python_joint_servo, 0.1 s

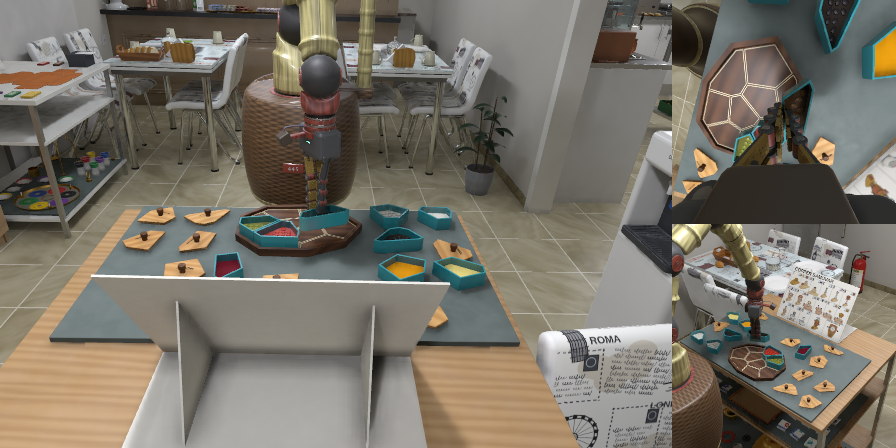R joints -12 19 36 95 0 29 -114, 545 108 116, 0 0 -100, 82 58 0, 3. Torso joints 301. Base. Camera 1496 195 599, -87 -4 -48, -7 100 3
arm.servo_j([-0.206, 0.339, 0.628, 1.661, 0.002, 0.510, -1.982])
arm.gripper.move(0.003)
torso.move(0.301)
base.move(0.000, 0.000, 0.000)

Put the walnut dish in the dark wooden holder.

arm.servo_j([-0.202, 0.326, 0.639, 1.681, 0.003, 0.491, -2.071])
arm.gripper.move(0.000)
